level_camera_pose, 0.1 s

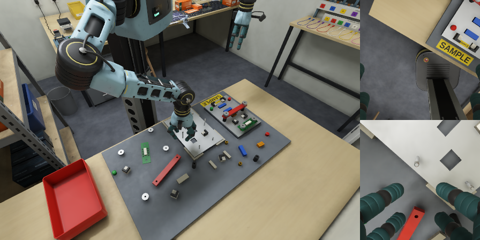R 4 610 461, -1 100 -2, 98 0 -20, 32, tips 19 -24 131, 19 24 131, -19 24 131, -19 -24 131. L 282 401 878, 0 100 0, -42 0 -91, 112, tips 19 66 131, 19 -66 131, -19 -66 131, -19 66 131. Base. Camera 716, -1 75 66, 100 1 0
R501652365499600498598500480032t500500500i500500500m500500500r500500500 L571600469500600500458500409112t500500500i500500500m500500500r500500500 B500500500

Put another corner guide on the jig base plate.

R499652343502600495595500530032 L571600470500600500458500409112
